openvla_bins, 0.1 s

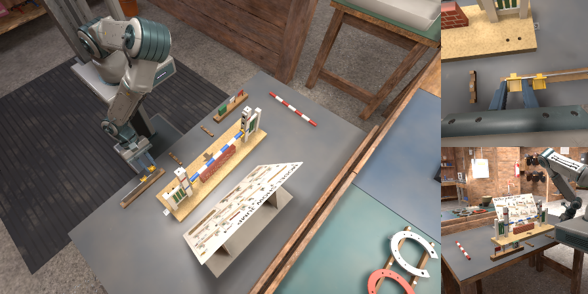R -289 79 946, 40 73 55, -71 63 -32, 25. Base. Camera 1686, -3 -49 -87

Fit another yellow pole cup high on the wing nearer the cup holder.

134 122 119 128 134 138 1 128 128 128
